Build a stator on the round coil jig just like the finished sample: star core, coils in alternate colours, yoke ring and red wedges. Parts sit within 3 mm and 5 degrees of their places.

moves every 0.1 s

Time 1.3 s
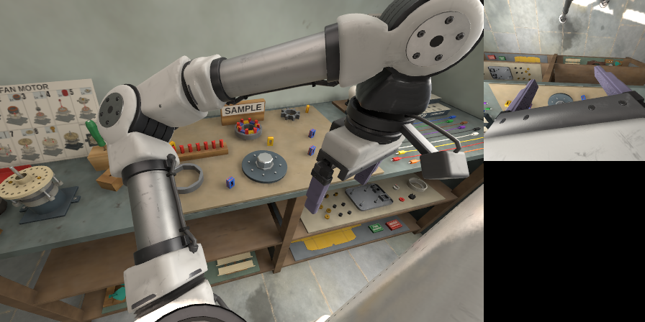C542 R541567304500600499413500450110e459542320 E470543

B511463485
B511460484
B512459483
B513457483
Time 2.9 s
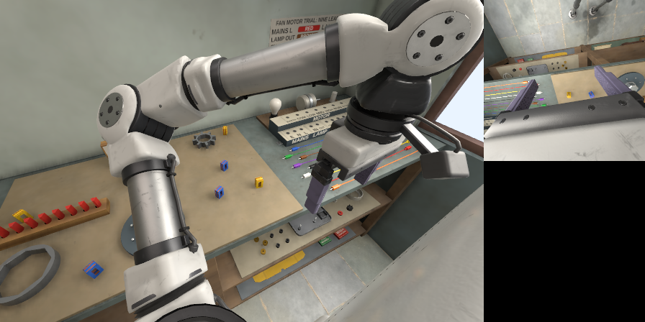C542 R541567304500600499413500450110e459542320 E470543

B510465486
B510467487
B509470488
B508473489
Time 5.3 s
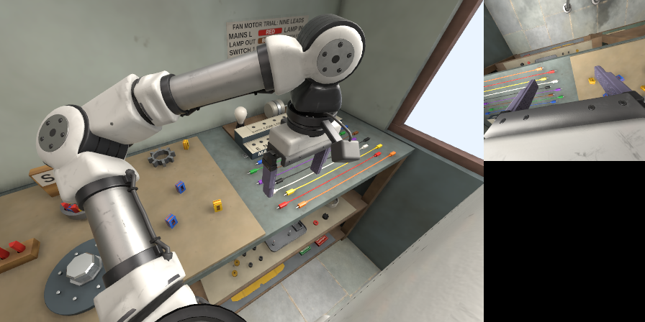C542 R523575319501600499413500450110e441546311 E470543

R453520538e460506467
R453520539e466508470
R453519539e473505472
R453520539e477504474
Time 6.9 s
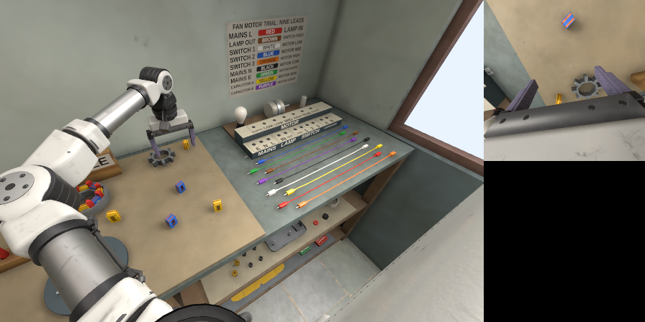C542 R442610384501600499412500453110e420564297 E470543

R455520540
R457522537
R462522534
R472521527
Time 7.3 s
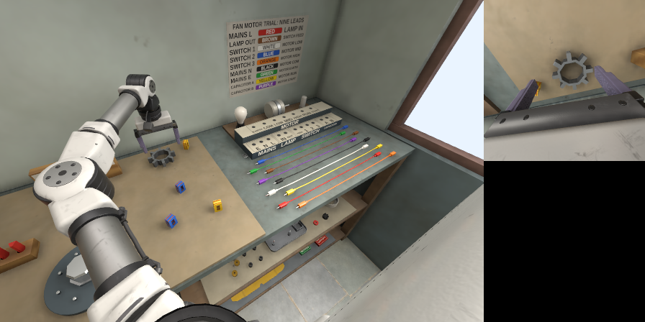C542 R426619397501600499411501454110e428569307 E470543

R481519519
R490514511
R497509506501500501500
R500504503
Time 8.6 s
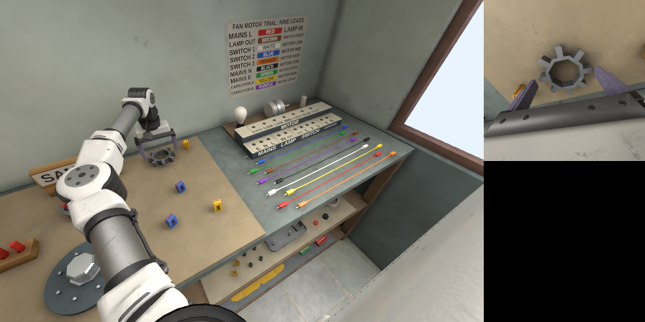C542 R420631400500600500411500455110e431574311 E470543

R500519497500501500485
R500513498
R500506499
hold
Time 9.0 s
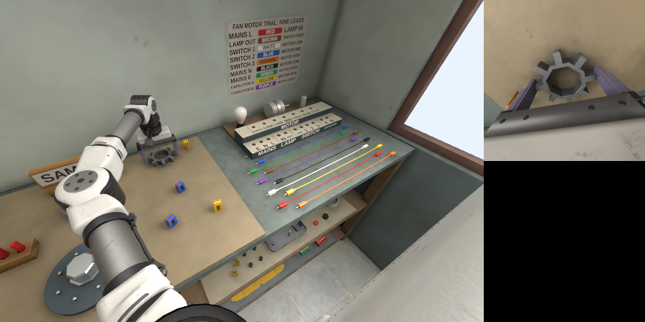C542 R420636399500600500410500455104e429577309 E470543

hold
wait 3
R500497500
R500492500
R500482498
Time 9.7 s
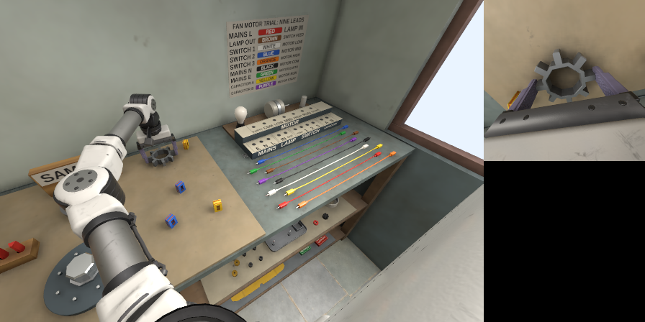C542 R420634399500600500410500455104e430576309 E470543

R500472494
R499464487
R497463479500499500500
R495468467
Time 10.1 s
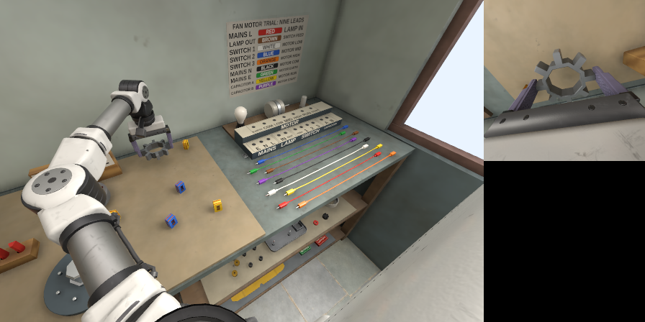C542 R419620393500600500411500455104e425570304 E470543

R495475457
R493484449499499499500
R492492443
R492497440
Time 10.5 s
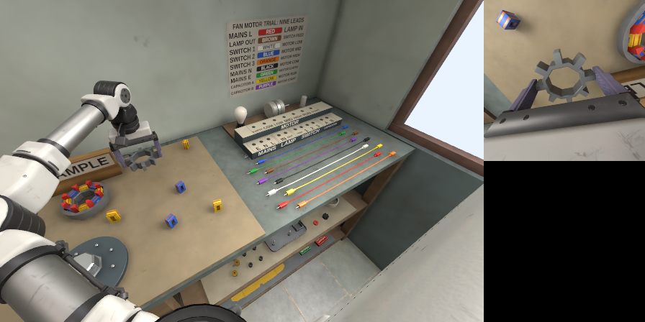C542 R416615371500600501411500454104e412566284 E470543

R492498439499499500500
R492499439
R492500440499499499500e486507443
R492500440e490508442
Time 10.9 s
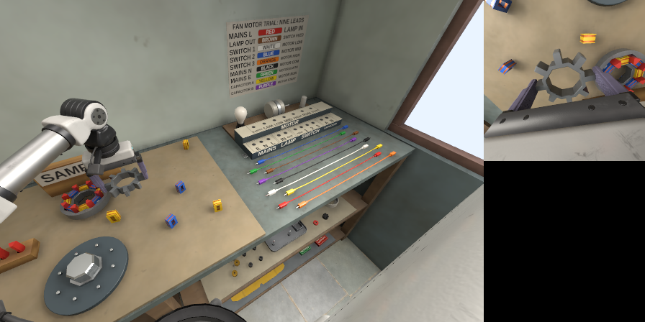C542 R413614345500600500412500453104e404567259 E470543

R492500440499499499500e495503442
R492499439499499500500e499503440
R492499439e503504440
R492500440500499500500
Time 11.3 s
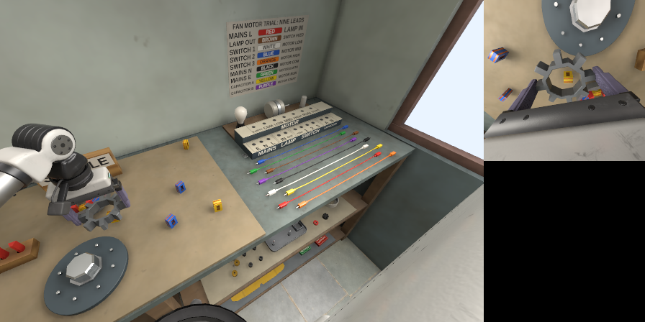C542 R410614323500600500412500452104e404569234 E470543

R492502443
R493505449499499499500
R494507456
R495509467
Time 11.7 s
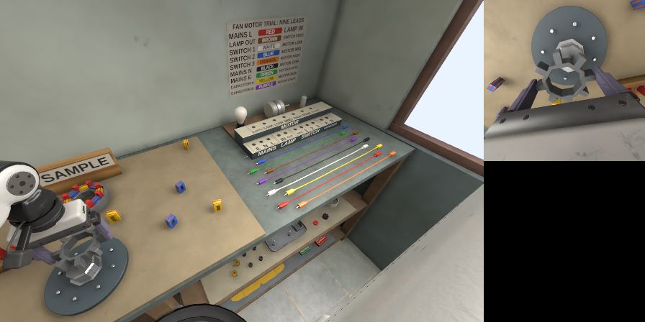C542 R407617299500600500413500451104e409572212 E470543

R497510478
R498508488
R499505495
hold
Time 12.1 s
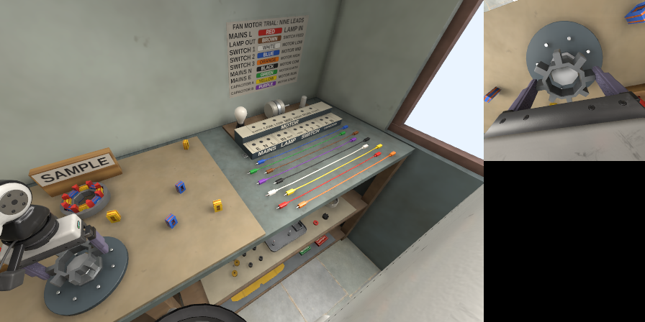C542 R406621295500600500413500451104e411575206 E470543

hold
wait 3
R500500499501500500500
R501502498501499501500
R501505498501499501500
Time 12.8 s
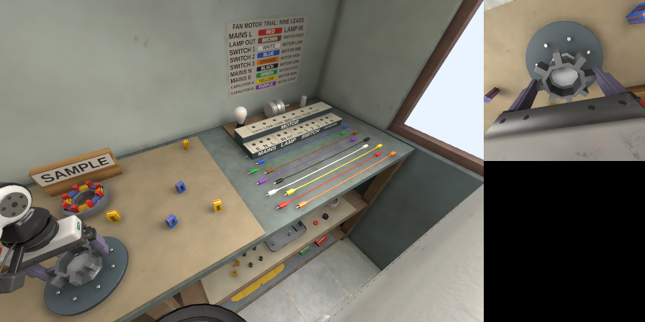C542 R406621294500600501413500450104e412576205 E470543

R501507499
R501510499501500500500
R501512500
R500511500501500500500
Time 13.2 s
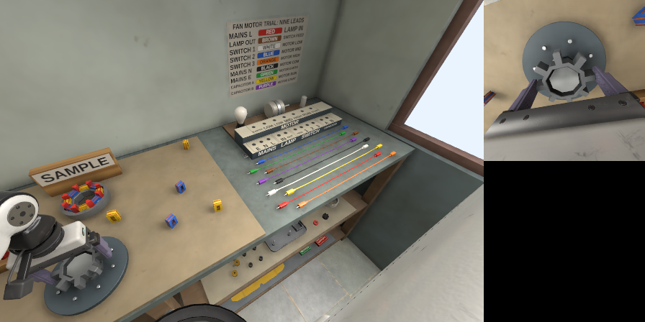C542 R407625294499600502414500450104e412578203 E470543

R500509500
R500506500
hold
R500501500
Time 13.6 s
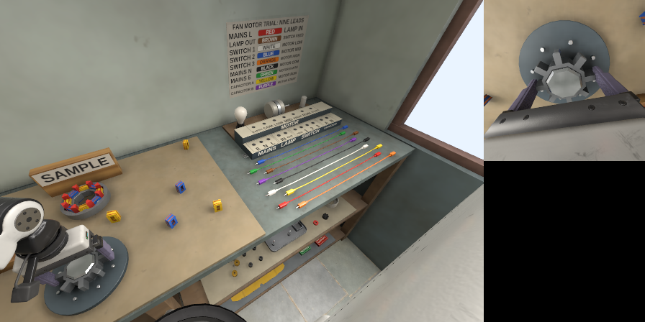C542 R407629294499600502414500450104e413580203 E470543

hold
hold
R500499500
hold
hold
hold
R500498500
hold
hold
hold
R500500500500500500510
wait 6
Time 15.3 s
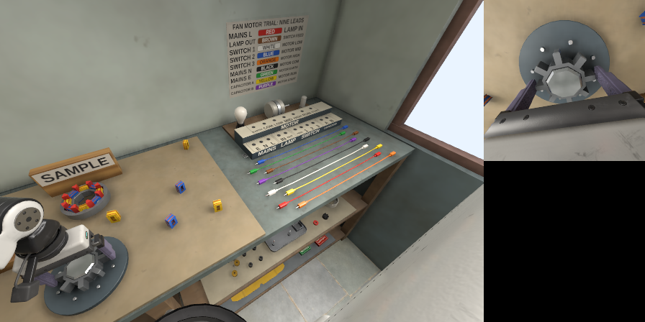C542 R406629294499600502414500450110e412580203 E470543

R500498500
R500494500
R501487500
R501480500
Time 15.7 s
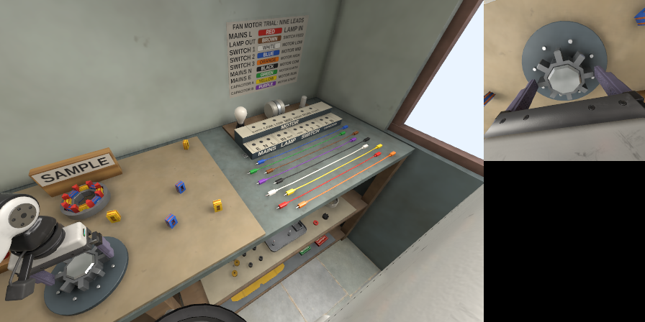C542 R407626294499600502414500450110e412578203 E470543

R500476501
R500476505500501500500
R500479514500502500500
R499482525499504500460
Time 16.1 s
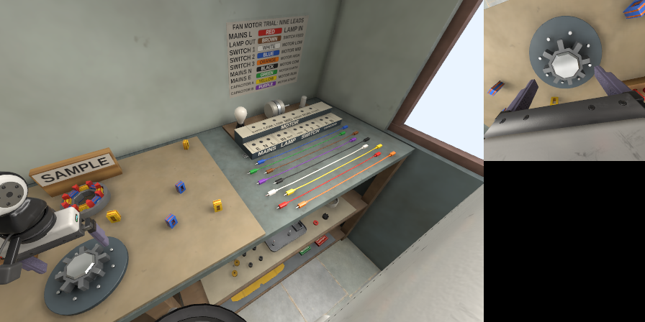C542 R406615298499600502413500451110e411573207 E470543

R498487538499507500460
R498493548500509500460
R498500553500511500500
R497505553500511500460
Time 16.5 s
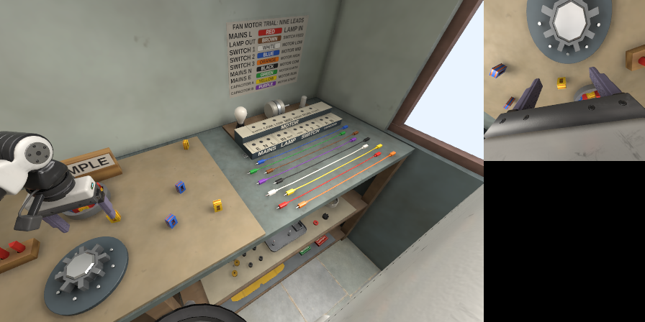C542 R405613318500600501407500465085e405569226 E470543

R497511546500510500460
R498516537500508500465
R499520525500505501500
R499519515500503501500
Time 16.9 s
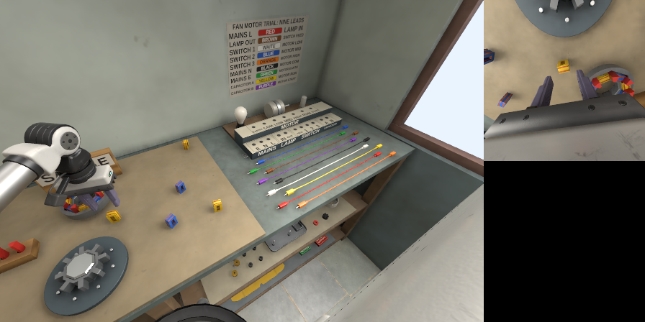C542 R405620332500600500403500474042e403571242 E470543

R499514507
R499509503
hold
hold
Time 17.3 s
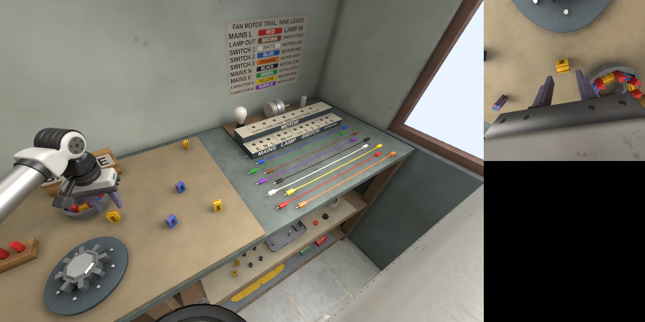C542 R405624334500600500403500475042e403573244 E470543

hold
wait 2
R500504500
R500508499500499500500
R500515499500498500500
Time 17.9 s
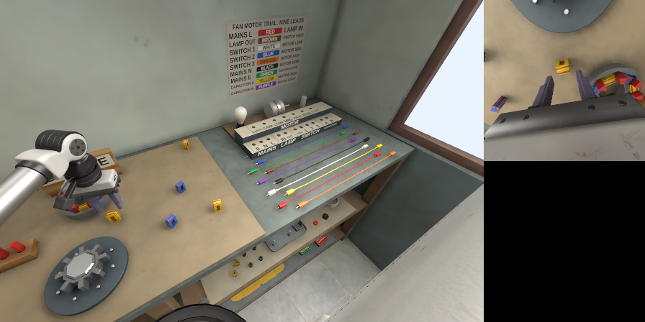C542 R405625333500600500403500474042e402574244 E470543

R500518499500497500473
R500514499
R500506499
hold
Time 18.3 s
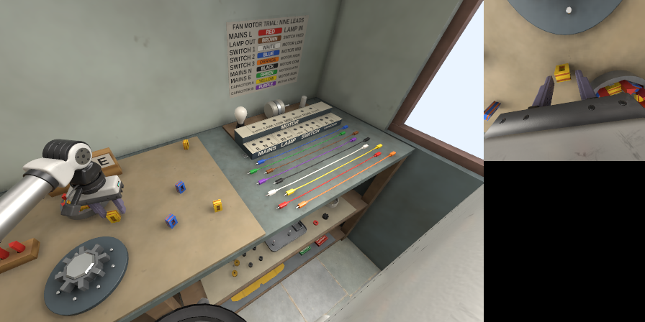C542 R405631333500600500404500472042e402577243 E470543

R500500500
hold
hold
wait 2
R500496500
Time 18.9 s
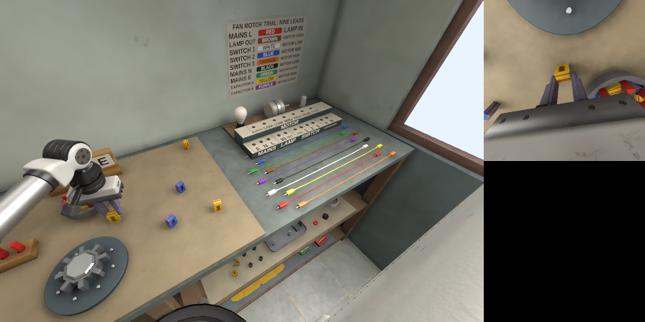C542 R405631333500600500404500472024e402577243 E470543

R500492499
R498485495500498500500
R496480490500495500500
R493479481500492500500
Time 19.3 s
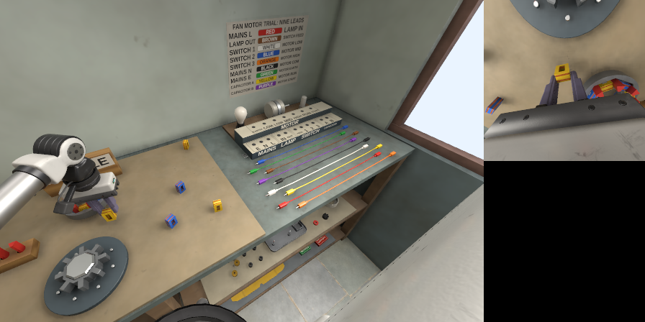C542 R404626332500600500405500470024e403574241 E470543

R489483472500490500500
R487492465500489499500
R487501464500489499500
R489508470500492500500
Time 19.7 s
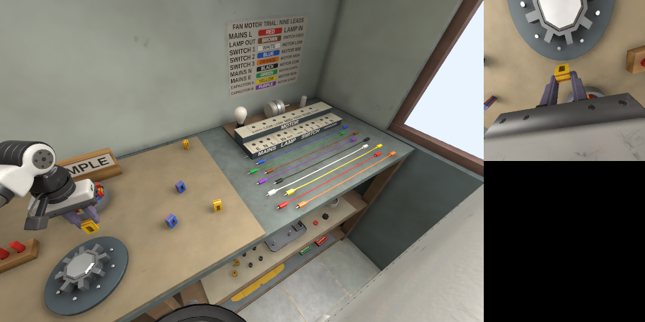C542 R399621317500600501411500454024e404572228 E470543

R492511479500495500500
R495510489
R498508495499499500500
hold
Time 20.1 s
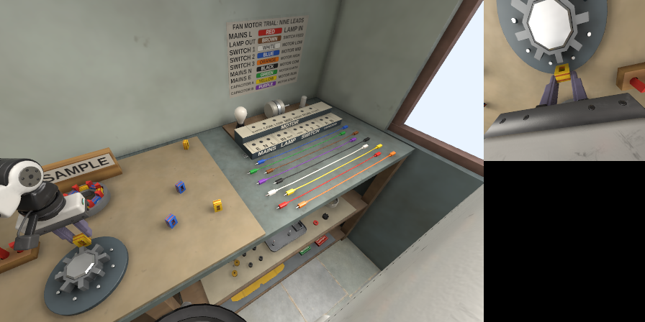C542 R396625311500600500413500450024e405574222 E470543

R500501500
hold
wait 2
R500501499
R501503498e500507498
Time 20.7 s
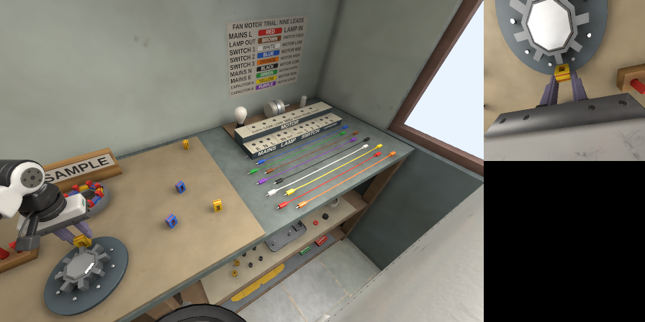C542 R396626311500600500413500450024e405575222 E470543

R502505497501500500500e501508495
R504505495
R505503492
R505501491
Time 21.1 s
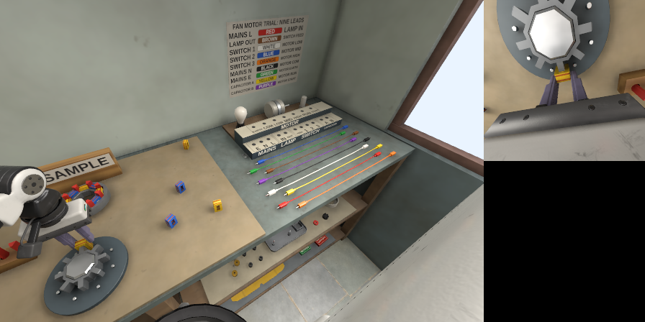C542 R398627309500600501413500450024e406577219 E470543

R505501491
R505501492
R503501495
R502501497
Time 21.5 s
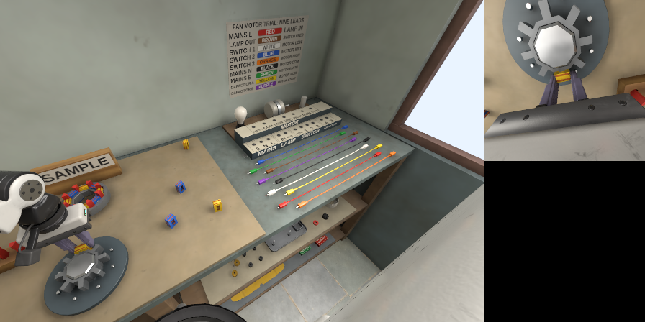C542 R400627306500600501414500450024e407577216 E470543

R501501498
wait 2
R500501500500500500510
R500501500500500500505
hold
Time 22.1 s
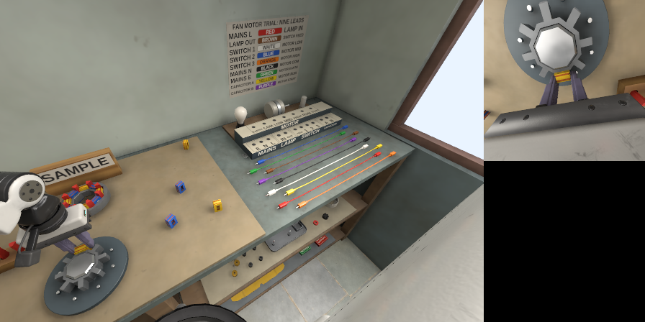C542 R400627306500600501414500450024e407577216 E470543

hold
R500501500
hold
R500499500
R500496500
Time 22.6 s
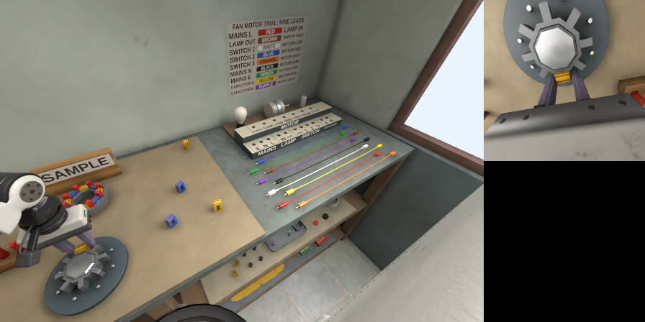C542 R400627305500600501414500450029e407577215 E470543

R500492500
R500485500
R500480501
R502476503
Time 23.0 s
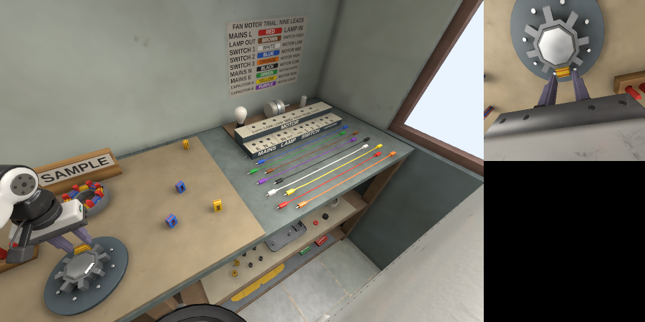C542 R400621306500600501414500450029e407574216 E470543

R506476506500499500513
R513480514500497500500
R520485524500495500500
R529490534500493500500
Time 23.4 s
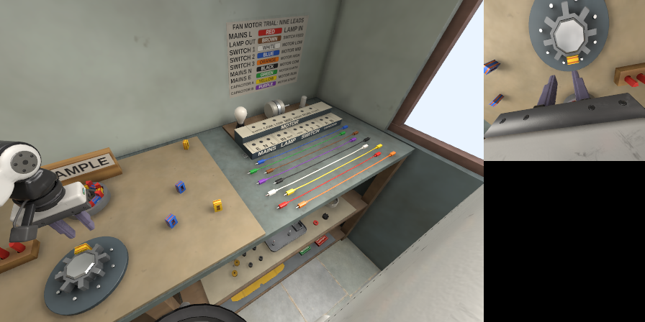C542 R405613312500600501416500446036e406568222 E470543

R535495541500491500500
R539498545500489499500
R540499547500488499500
R540499547500488500500
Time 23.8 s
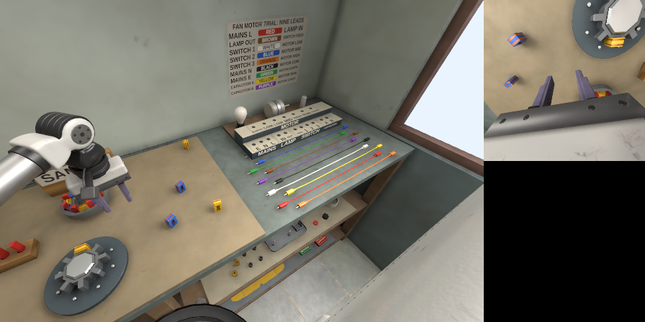C542 R421611330500600500425500434042e404564243 E470543

R540500547501488500500
R539503545501488499500
R537506543501489499500
R532513538501491500500
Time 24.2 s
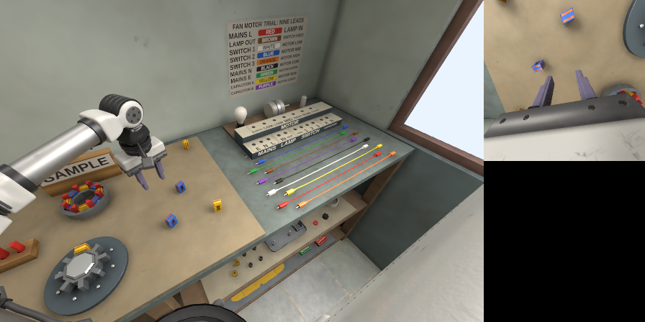C542 R437612350500600500438500422042e407561265 E470543

R527518532501493500500
R518521521500495500500
R510520513500497500500
R505515506
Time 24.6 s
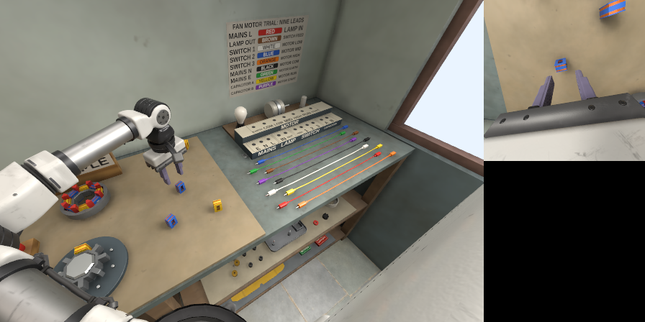C542 R446621360500600500444499417042e410564278 E470543

R502509502
hold
R500501500
hold
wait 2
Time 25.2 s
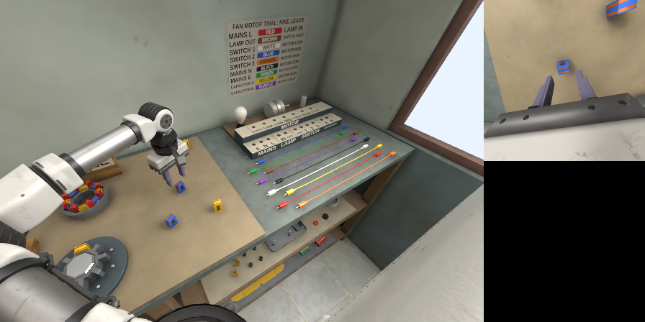C542 R447623361500600500444500417042e410565278 E470543

R499504500
R499509500
R499515500
R499519500500500500474
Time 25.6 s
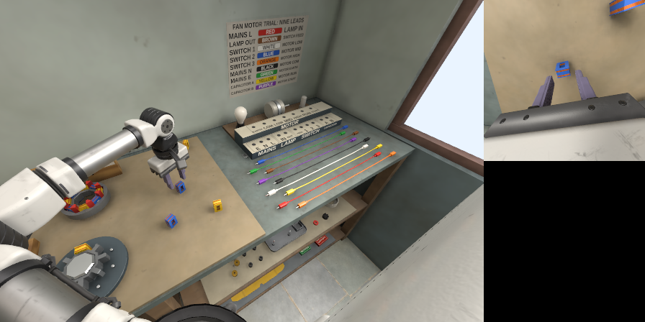C542 R446627361500600500444500417042e410567278 E470543

R499514500
R500506500
hold
hold
